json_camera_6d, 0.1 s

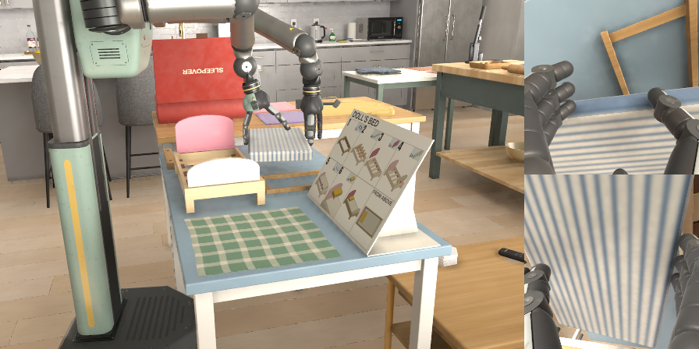R 13 -144 1682, 30 91 30, -95 29 6, 126, tips 0 -76 145, 23 74 147, 0 74 146, -23 74 147. L 172 -128 1691, 4 95 30, -19 30 -93, 76, tips 0 48 145, 23 -46 147, 0 -46 147, -23 -47 146. Base. Camera 534, -3 -95 -31
{"right": {"position": [0.013, -0.144, 1.682], "rotation": [0.035, 0.304, -0.952, -0.955, 0.292, 0.058], "gripper": 0.126, "thumb": [0.000, -0.076, 0.145], "index": [0.023, 0.074, 0.147], "middle": [0.000, 0.074, 0.146], "ring": [-0.023, 0.074, 0.147]}, "left": {"position": [0.172, -0.128, 1.691], "rotation": [0.981, 0.022, -0.191, -0.188, 0.305, -0.934], "gripper": 0.076, "thumb": [0.000, 0.048, 0.145], "index": [0.023, -0.046, 0.147], "middle": [0.000, -0.046, 0.147], "ring": [-0.023, -0.047, 0.146]}, "base": [0.000, 0.000, 0.000]}

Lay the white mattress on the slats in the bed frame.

{"right": {"position": [0.015, -0.144, 1.682], "rotation": [0.035, 0.304, -0.952, -0.953, 0.297, 0.060], "gripper": 0.116, "thumb": [0.000, -0.075, 0.145], "index": [0.023, 0.068, 0.149], "middle": [0.000, 0.070, 0.149], "ring": [-0.023, 0.071, 0.148]}, "left": {"position": [0.170, -0.127, 1.691], "rotation": [0.981, 0.027, -0.192, -0.191, 0.303, -0.934], "gripper": 0.078, "thumb": [0.000, 0.048, 0.144], "index": [0.023, -0.046, 0.147], "middle": [0.000, -0.046, 0.147], "ring": [-0.023, -0.045, 0.146]}, "base": [-0.004, -0.004, -0.013]}
